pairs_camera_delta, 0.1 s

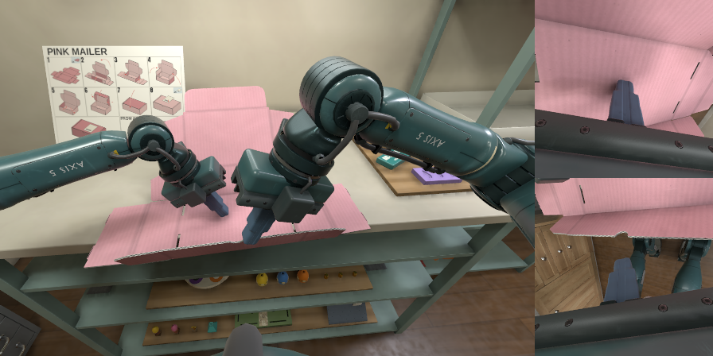R -22 79 319, -43 75 51, 86 17 48, 0. L -99 70 492, 42 64 64, 90 -40 -18, 0. Base. Camera 1238, 0 -78 -62

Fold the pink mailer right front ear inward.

R: position x=+32 y=-28 z=+25 rotation rx=+1.5 ry=+2.7 rz=-0.6 | L: position x=+1 y=+12 z=+3 rotation rx=-1.4 ry=-0.1 rz=+0.5 | base forward=+0 left=+0 turn_left=+0.0
